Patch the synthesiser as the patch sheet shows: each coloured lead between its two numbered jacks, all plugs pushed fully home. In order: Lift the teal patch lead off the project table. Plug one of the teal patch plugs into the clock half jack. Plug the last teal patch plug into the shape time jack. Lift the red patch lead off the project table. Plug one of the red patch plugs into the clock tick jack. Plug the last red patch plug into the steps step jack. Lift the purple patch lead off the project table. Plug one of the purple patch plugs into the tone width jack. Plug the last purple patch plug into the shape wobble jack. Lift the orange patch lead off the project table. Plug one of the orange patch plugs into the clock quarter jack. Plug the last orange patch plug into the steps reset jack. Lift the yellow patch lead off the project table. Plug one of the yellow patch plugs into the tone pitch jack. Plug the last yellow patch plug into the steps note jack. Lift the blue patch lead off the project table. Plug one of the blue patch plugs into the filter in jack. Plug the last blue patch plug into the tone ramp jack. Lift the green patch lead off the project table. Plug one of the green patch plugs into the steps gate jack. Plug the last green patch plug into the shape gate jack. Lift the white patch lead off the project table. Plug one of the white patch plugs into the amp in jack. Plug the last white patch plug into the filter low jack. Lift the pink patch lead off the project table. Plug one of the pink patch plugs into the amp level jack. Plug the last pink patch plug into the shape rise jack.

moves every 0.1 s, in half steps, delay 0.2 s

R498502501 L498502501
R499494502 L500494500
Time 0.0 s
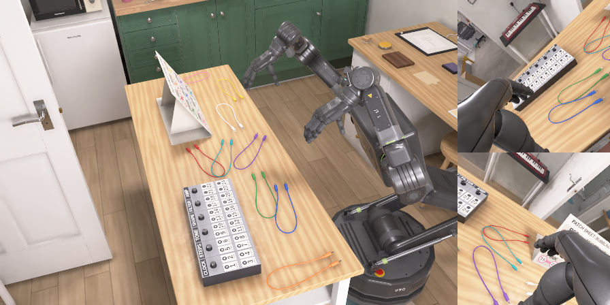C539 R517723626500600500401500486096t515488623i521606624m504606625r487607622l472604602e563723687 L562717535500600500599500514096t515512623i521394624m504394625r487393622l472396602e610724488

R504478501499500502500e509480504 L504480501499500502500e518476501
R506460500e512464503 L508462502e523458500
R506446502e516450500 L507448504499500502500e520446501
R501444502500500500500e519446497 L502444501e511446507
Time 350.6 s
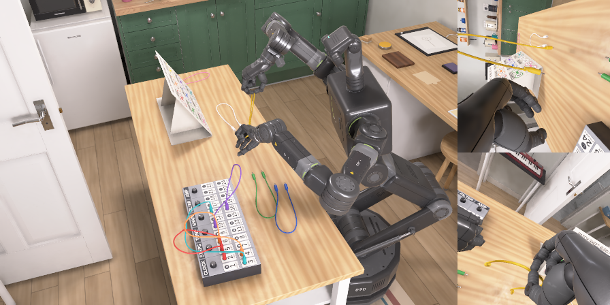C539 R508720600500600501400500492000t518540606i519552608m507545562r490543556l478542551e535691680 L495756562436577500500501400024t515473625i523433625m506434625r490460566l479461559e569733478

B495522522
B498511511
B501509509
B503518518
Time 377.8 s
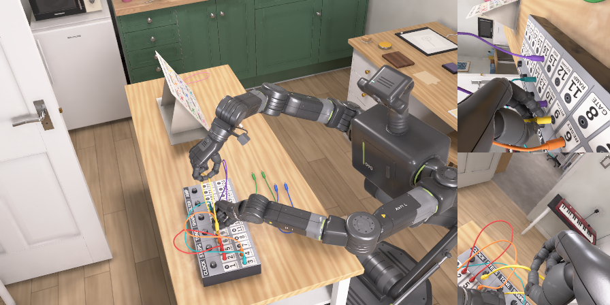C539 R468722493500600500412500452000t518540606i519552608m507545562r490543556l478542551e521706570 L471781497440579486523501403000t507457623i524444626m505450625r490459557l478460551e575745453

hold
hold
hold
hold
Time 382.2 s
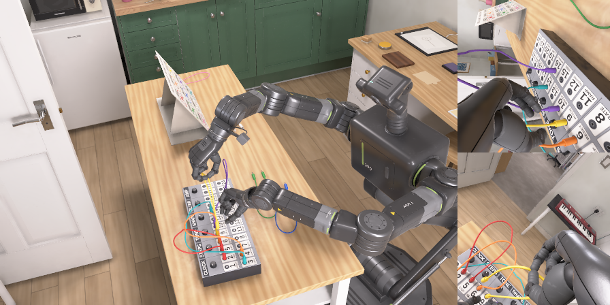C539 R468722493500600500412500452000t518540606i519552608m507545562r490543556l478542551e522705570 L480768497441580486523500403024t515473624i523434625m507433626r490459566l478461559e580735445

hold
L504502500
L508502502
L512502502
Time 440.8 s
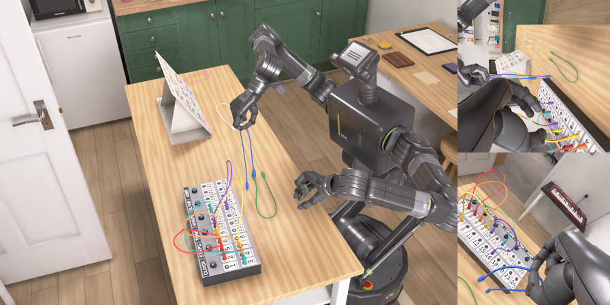C539 R498720551499600500412499452000t517539607i519551608m507545563r490543556l478542551e521684642 L536736479436577501499500400024t515473624i524433625m506433625r491460566l479461560e634727455

hold
R501512503 L495512522
R502522501501500498500 L489524546499500502500
R499528502 L482538567500500504500
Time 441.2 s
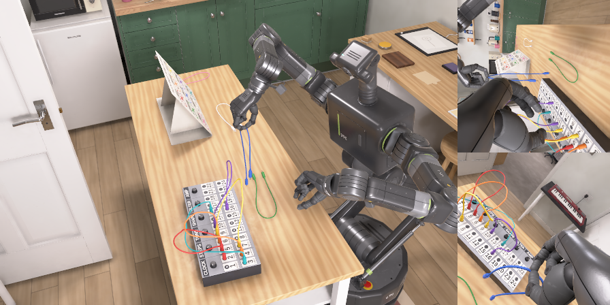C539 R498721551499600500412499452000t517540607i519551608m507545563r490543556l478542551e521685642 L536736480436577501499500400024t515473624i524433625m506433625r491460566l479461560e634727455

R499524502 L477544581500500504500
R501518503 L477546585500500504500e481500501
R501512503 L478546588500502504500
R501508503 L478546588502502505500
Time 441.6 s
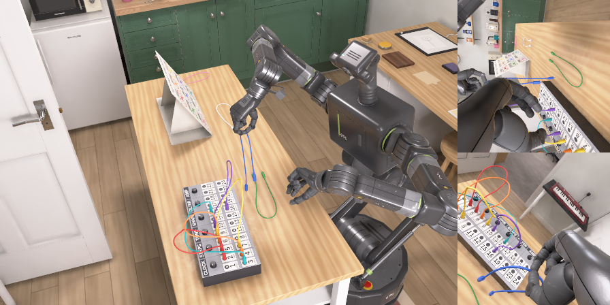C539 R498725550500600500412500452000t517539607i519551608m507545563r490543556l478542551e520686642 L532744493434575500499500400024t515473624i524433625m506433625r491460566l479461560e632729455

R501508503 L478548588502500505500
R499508502 L476546587500500504500e459498505
R501508503 L477546585500502504500e455492508
R501506503 L477548585500502504500e449492511
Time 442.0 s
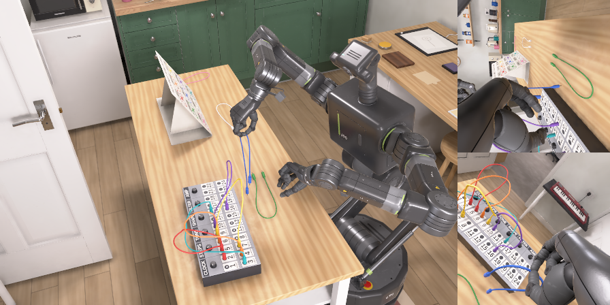C539 R498727550500600500412500452000t517540607i519551608m507545563r490543556l478542551e519686642 L526753511432573501499500400024t515473624i524433625m506433625r491460566l479461560e626730456

R501504503 L479544586501500507500e444494515
R501508503 L478546588e437488520
R501510503 L478548588500502504500
R499508502 L476548587500502504500
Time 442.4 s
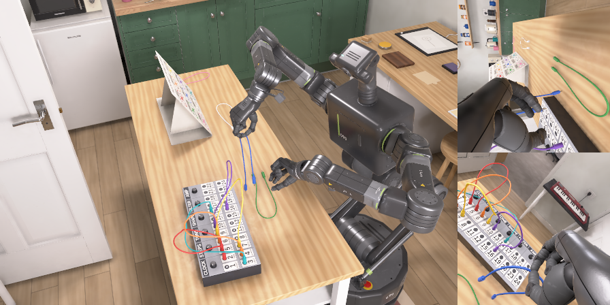C539 R498728550500600500412500452000t517540607i519551608m507545563r490543556l478542551e519687642 L520764530429571501499500400024t515473624i524433625m506433625r491460566l479461560e612728459

R499508502 L477548585502500505500
R501508503 L477546585502500505500
R501508503 L479546582500500504500
L485538567500500504500
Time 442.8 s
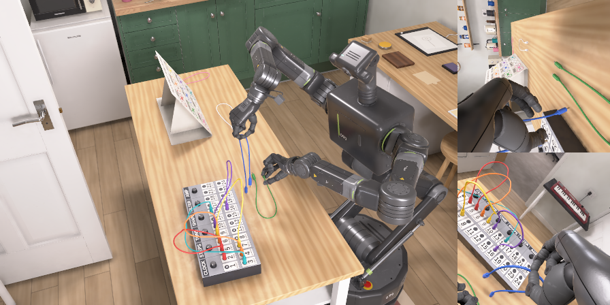C539 R497730551500600500412500452000t517540607i519551608m507545563r490543556l478542551e518688642 L514772546428569502498500400024t515473624i524433625m506433625r491460566l479461560e600726464

R502504501 L489526546e459522526
L494512524501500503500e479510514
L499504506e496498503
hold
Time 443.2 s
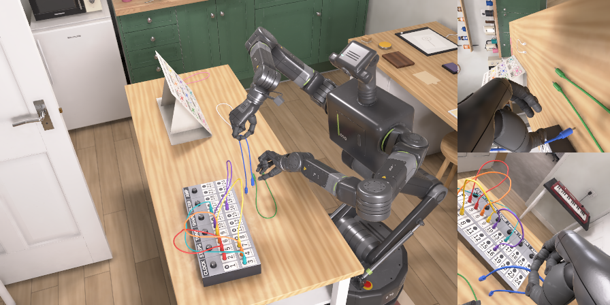C539 R497731551500600500412500452000t517540607i519551608m507545563r490543556l478542551e518688642 L510779559426567502498500400024t515473624i524433625m506433625r491460566l479461560e586730471

L503502499
hold
hold
R501502498 L503502499
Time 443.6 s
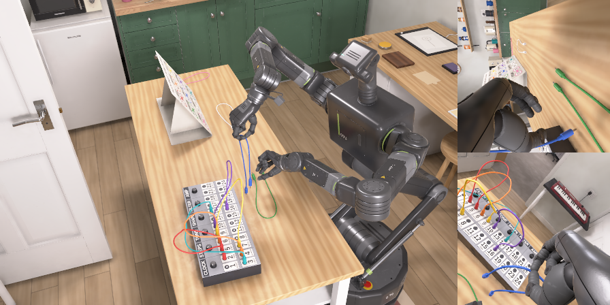C539 R497731551500600500412500452000t517540607i519551608m507545563r490543556l478542551e518688642 L510779558426567502498500400024t515473624i524433625m506433625r491460566l479461560e587730471

R502500496
hold
L503502499
R502502501
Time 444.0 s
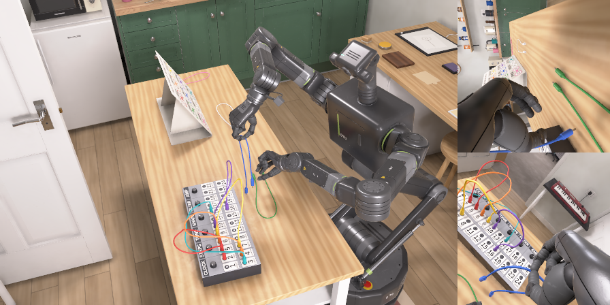C539 R497731550500600500412500452000t517540607i519551608m507545563r490543556l478542551e518688642 L510779558426567502498500400024t515473624i524433625m506433625r491460566l479461560e587730471

hold
hold
hold
hold
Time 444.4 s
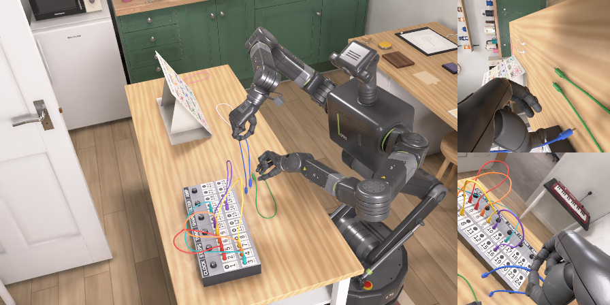C539 R497731550500600500412500452000t517540607i519551608m507545563r490543556l478542551e518688642 L510779558426567502498500400024t515473624i524433625m506433625r491460566l479461560e587730471

hold
hold
hold
hold
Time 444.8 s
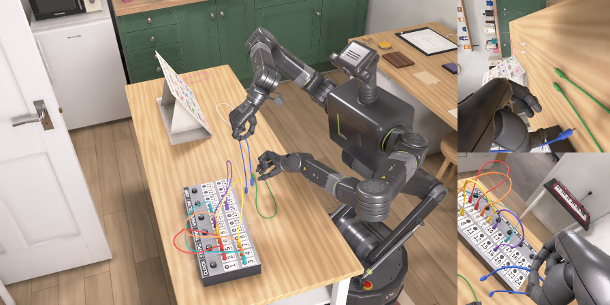C539 R497731550500600500412500452000t517540607i519551608m507545563r490543556l478542551e518688642 L510779558426567502498500400024t515473624i524433625m506433625r491460566l479461560e587730471

hold
hold
hold
hold
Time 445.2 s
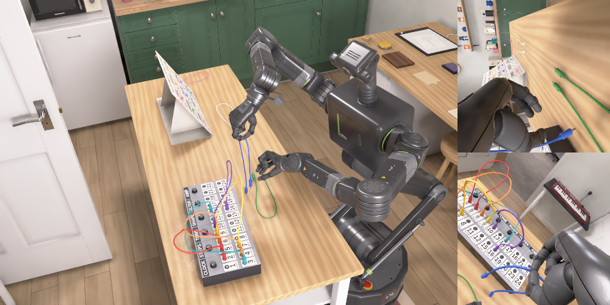C539 R497731550500600500412500452000t517540607i519551608m507545563r490543556l478542551e518688642 L510779558426567502498500400024t515473624i524433625m506433625r491460566l479461560e587730471

hold
hold
hold
hold
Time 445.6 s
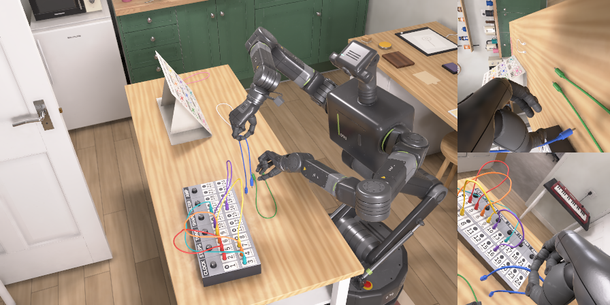C539 R497731550500600500412500452000t517540607i519551608m507545563r490543556l478542551e518688642 L510779558426567502498500400024t515473624i524433625m506433625r491460566l479461560e587730471

hold
hold
hold
hold
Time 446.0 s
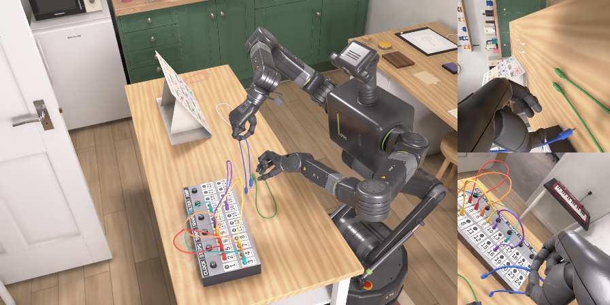C539 R497731550500600500412500452000t517540607i519551608m507545563r490543556l478542551e518688642 L510779558426567502498500400024t515473624i524433625m506433625r491460566l479461560e587730471

hold
hold
hold
hold
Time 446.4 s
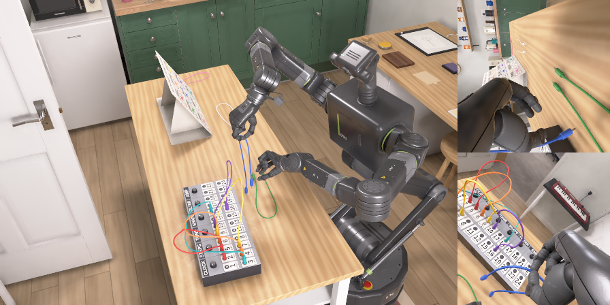C539 R497731550500600500412500452000t517540607i519551608m507545563r490543556l478542551e518688642 L510779558426567502498500400024t515473624i524433625m506433625r491460566l479461560e587730471

hold
hold
hold
hold
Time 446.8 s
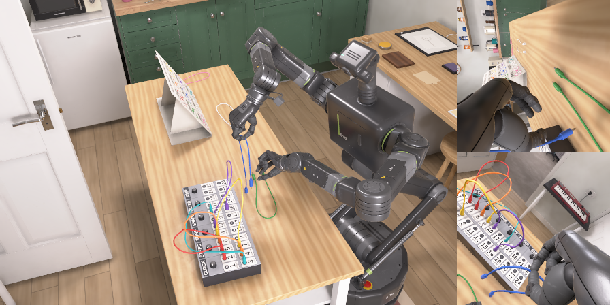C539 R497731550500600500412500452000t517540607i519551608m507545563r490543556l478542551e518688642 L510779558426567502498500400024t515473624i524433625m506433625r491460566l479461560e587730471

hold
hold
hold
hold
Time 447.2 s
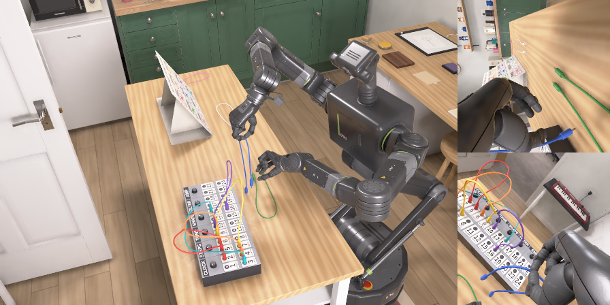C539 R497731550500600500412500452000t517540607i519551608m507545563r490543556l478542551e518688642 L510779558426567502498500400024t515473624i524433625m506433625r491460566l479461560e587730471

hold
hold
hold
hold
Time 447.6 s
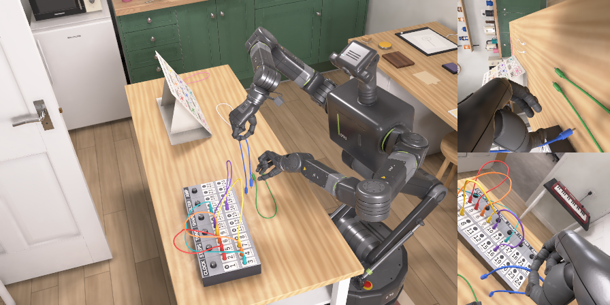C539 R497731550500600500412500452000t517540607i519551608m507545563r490543556l478542551e518688642 L510779558426567502498500400024t515473624i524433625m506433625r491460566l479461560e587730471

L493514496504500502500
L481526490508500502500
L471540482511500501500
L465542481512502502500
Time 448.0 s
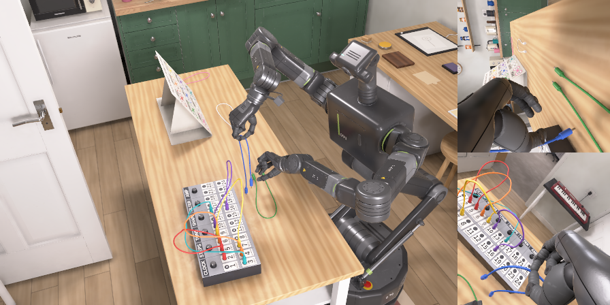C539 R497731550500600500412500452000t517540607i519551608m507545563r490543556l478542551e518688642 L509781558425567503498502400024t515473624i524433625m506433625r491460566l479461560e587731471

L466542486512502502500
L470532493508500502500e485506510
L476526498e486520509
L480522503e490524506
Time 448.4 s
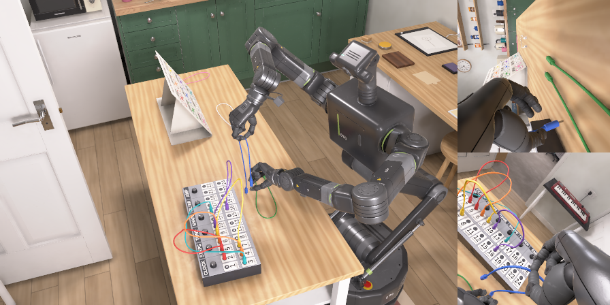C539 R497731550500600500412500452000t517540607i519551608m507545563r490543556l478542551e518688642 L502789554425565509497510401024t515473624i524433625m506433625r491460566l479461560e585733471

L485514503
L492512502
L497506501
hold
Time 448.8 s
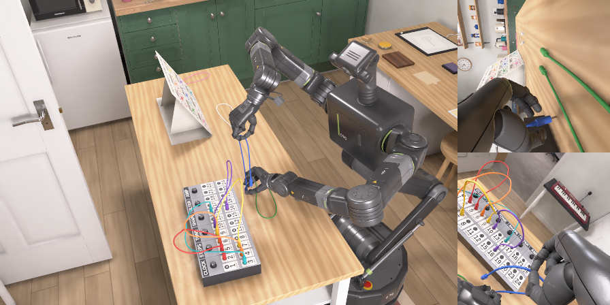C539 R497731550500600500412500452000t517540607i519551608m507545563r490543556l478542551e518688642 L498793554425565509497511401024t515473624i524433625m506433625r491460566l479461560e583738473

hold
hold
hold
L504500502
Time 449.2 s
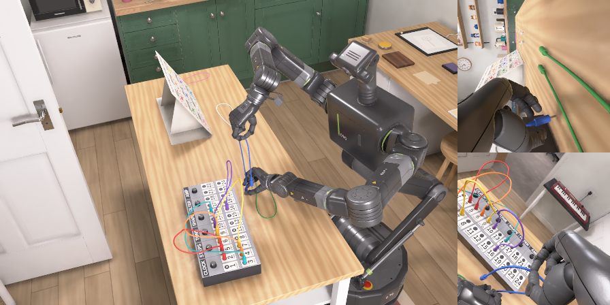C539 R497731550500600500412500452000t517540607i519551608m507545563r490543556l478542551e518688642 L497793554425565509497511401024t515473624i524433625m506433625r491460566l479461560e582739473

hold
hold
hold
hold
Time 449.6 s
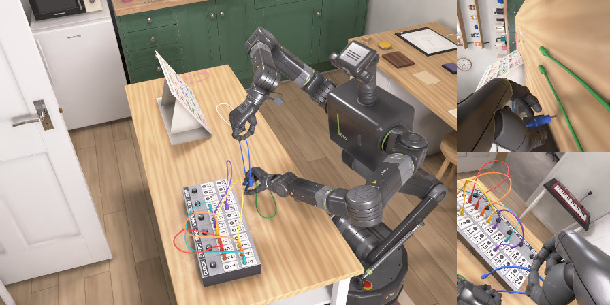C539 R497731550500600500412500452000t517540607i519551608m507545563r490543556l478542551e518688642 L497793554425565509497511401024t515473624i524433625m506433625r491460566l479461560e582738473

hold
hold
hold
hold
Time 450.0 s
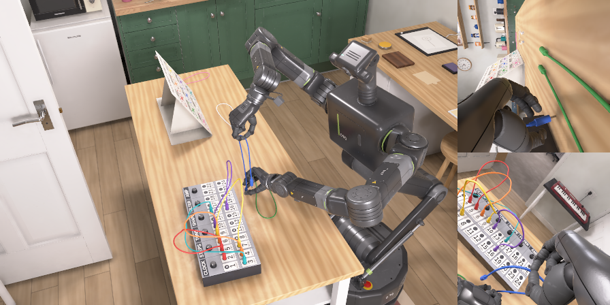C539 R497731550500600500412500452000t517540607i519551608m507545563r490543556l478542551e518688642 L497793554425565509497511401024t515473624i524433625m506433625r491460566l479461560e582738473

hold
hold
hold
hold
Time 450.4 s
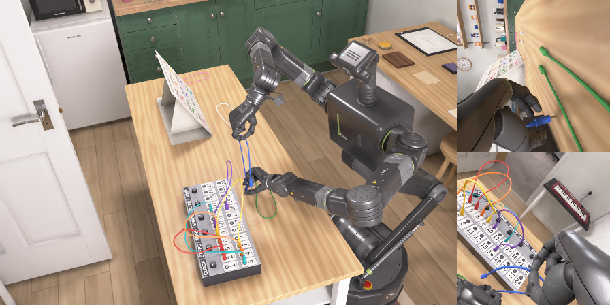C539 R497731550500600500412500452000t517540607i519551608m507545563r490543556l478542551e518688642 L497793554425565509497511401024t515473624i524433625m506433625r491460566l479461560e582738473

hold
hold
Lt500497500i500504500m500504500
Lt500496500i500505500m500505500
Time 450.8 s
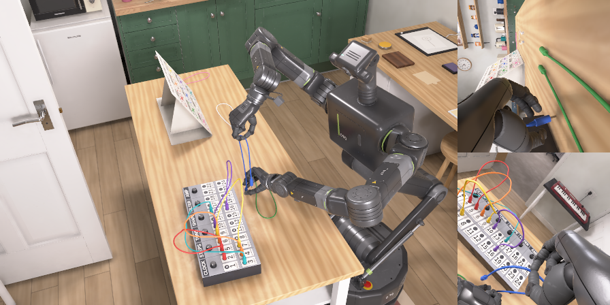C539 R497731550500600500412500452000t517540607i519551608m507545563r490543556l478542551e518688642 L497793554425565509497511401024t515473624i524433625m506433625r491460566l479461560e582738473

Li500505500m500505500
Lt500496500i500505500m500505500
Lt500497500i500505500m500505500
Lt500497500i500505500m500505500
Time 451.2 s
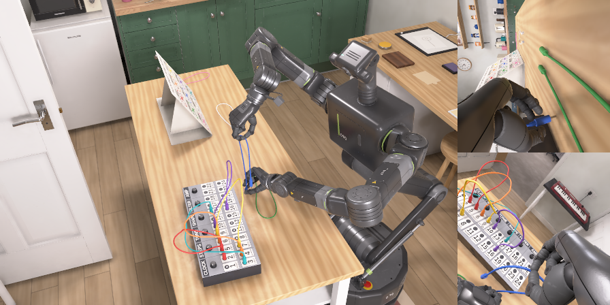C539 R497731550500600500412500452000t517540607i519551608m507545563r490543556l478542551e518688642 L497793554425565509497511401016t515469624i524438625m506438625r491460566l479461560e582738473

Lt500496500i500505500m500505500
Li500506500m500505500
Lt500501500i499501500m500506500
Lt500496499i499503499m500502499r500500499
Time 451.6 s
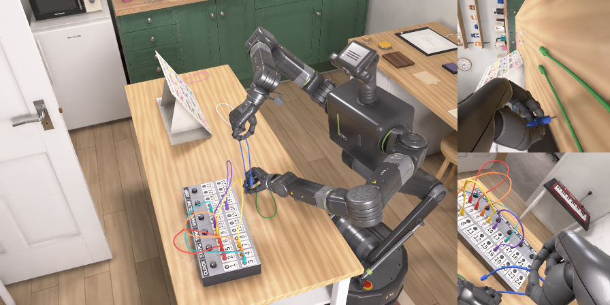C539 R497731550500600500412500452000t517540607i519551608m507545563r490543556l478542551e518688642 L497793554425565509497511401008t515467624i524443626m506444626r491460566l479461560e582738473

Lt501489497i498504498m499504497r500500497l500499498
Lt501484495i498507497m499505496l501500497
Lr500500497
Lt501485495i499508497m500507497r500500497l501499497
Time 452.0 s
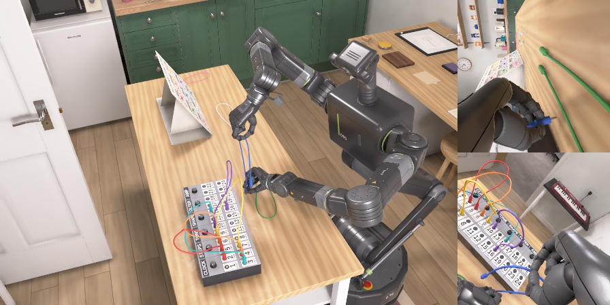C539 R497731550500600500412500452000t517540607i519551608m507545563r490543556l478542551e518688642 L497793554425565509497511401006t515466624i524445626m506446625r491460565l479461559e582738473

Ll501500497
Lr499500497
Lr499500497l500500498
R502494496 L503494499500498500500
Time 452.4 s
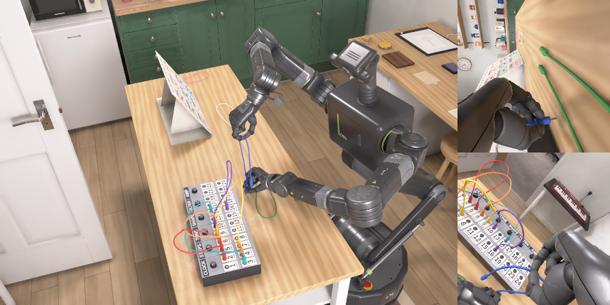C539 R497731550500600500412500452000t517540607i519551608m507545563r490543556l478542551e518688642 L497793554425565509497511401005t515465624i524445625m506446625r491460561l480460555e582738473

R499476488497500505500 L506472494499494497500r500499497l500500498e508490493
R499454477493500512500 L505448487497490496500e516480488
R498434465491500516500 L506426476496488495500l500499498
R497422455491500518500e527468462 L505412469495486497500
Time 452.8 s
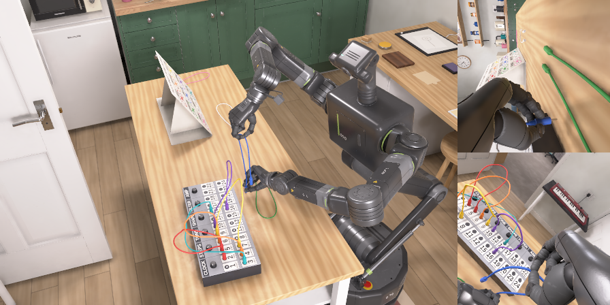C539 R496728549498600499412498452000t517540607i519551608m507545563r490543556l478542551e518687641 L498789553425566507500510401004t515465624i524446625m506446626r490460558l479460553e583737473

R494418449492500519500 L504412463494484494500r500499499
R486420445492500519500 L497420460494486494500
R471430444491500518500 L481428460496488495500r500499499l500499499
R452446449491500516500 L460444460496488495500
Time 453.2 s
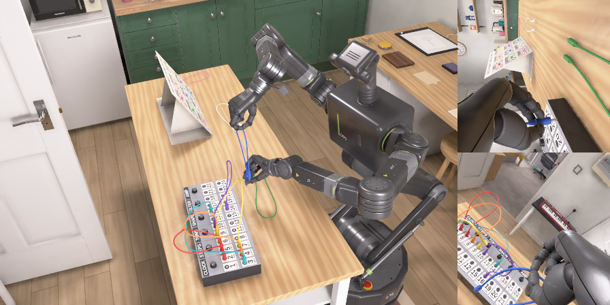C539 R495711539486599493413484453000t517540607i519551608m507545563r490543556l478542551e523682634 L498772546427569497510506401004t515465624i524446625m506446625r490459557l478459552e588728470

R431470460493500512500e495508454 L435470469497490496500
R412490469493500508500e487518457 L418488476496492498500r499499499
R405502474493500508500e482526458 L411500479496494498500
R405504474495500509500e482532454 L411502479496494498500
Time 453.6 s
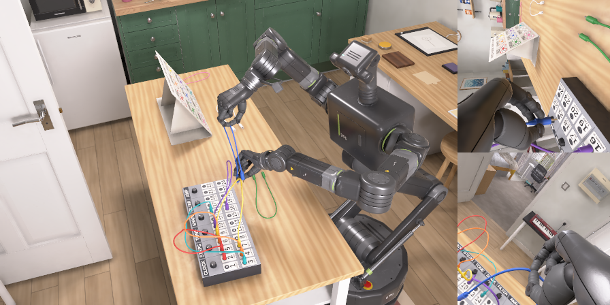C539 R483701528477596488415474454000t517540607i519551608m507545563r490543556l478542551e525681623 L488762538430571490518504402004t515465624i524446625m506446625r490458556l478458551e587723472

R410506474495500509500e482534449 L412504478498492499500
R418514476495500509500e482534454 L420512480
R444530486 L448530488497496501500
R470544493 L472542494
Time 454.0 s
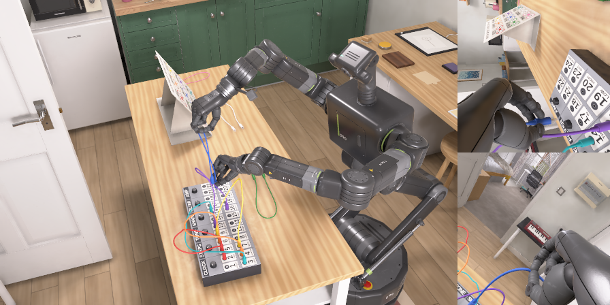C539 R461702521472595485417468455000t517540607i519551608m507545563r490543556l478542551e520689611 L468763532432572486523502403004t515465624i524446625m506446625r490457556l478458551e574730483

R491552500 L492550498
R500548500 L500546500
R504538502499500502500 L503538499
R504526500 L503526499
